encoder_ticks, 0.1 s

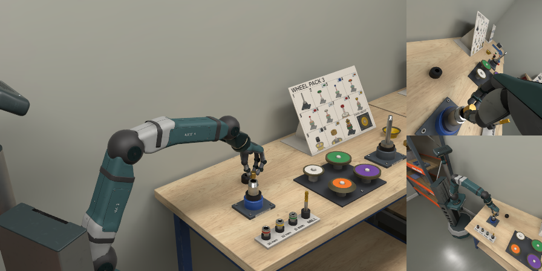R joints 20 17 87 39 0, 629 -196 148, 0 0 -100, 94 -35 0, 12, tips 15 34 124, 21 60 125, 4 61 125. Torso joints 475. Base. Camera -699 -903 1025, 74 50 -44, 54 -84 -5
2281,2245,3043,2486,2048,12,15,34,124,21,60,125,4,61,125,475,0,0,2048

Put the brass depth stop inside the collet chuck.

2282,2246,3043,2481,2048,0,16,47,120,21,54,122,4,55,123,475,0,0,2048
